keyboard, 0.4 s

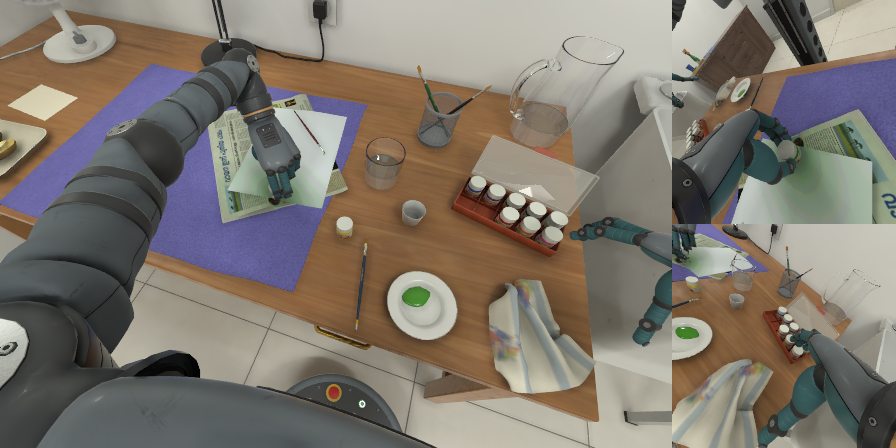R 383 418 157, -26 97 -3, -11 0 99, 96, tips 15 -30 112, 21 123 113, 3 123 114, -13 123 111, -29 119 91. L -125 497 401, 1 100 0, -49 1 87, 24, tips 15 -28 124, 23 -68 126, 6 -66 125, -10 -43 56, -22 -42 51. Camera 1281, 0 85 53, 100 0 0

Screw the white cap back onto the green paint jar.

L> e5 x15
